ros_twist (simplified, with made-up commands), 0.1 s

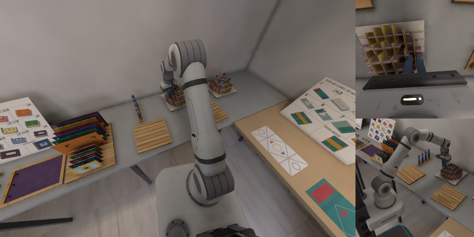R 668 65 884, 0 0 -100, -28 96 0, 10. Camera -3 136 1482, 60 -12 -79, -19 -98 0

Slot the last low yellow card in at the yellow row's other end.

twist: {linear: {x: -0.019, y: -0.022, z: 0.190}, angular: {x: 0.02, y: -0.01, z: -0.13}}
gripper: {position: 0.010}
